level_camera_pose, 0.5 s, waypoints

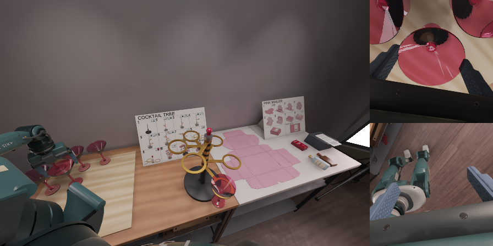R 305 189 -27, 0 100 0, 90 0 -43, 110. L -586 507 364, 0 100 0, 72 0 70, 98. Base. Head 25 34. Camera 662, 0 56 83, 100 0 0
R576547243500600500590500457110 L354627341500600500572500570098 B500500500 E500500

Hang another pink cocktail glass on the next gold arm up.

L367610346500600500572500570095
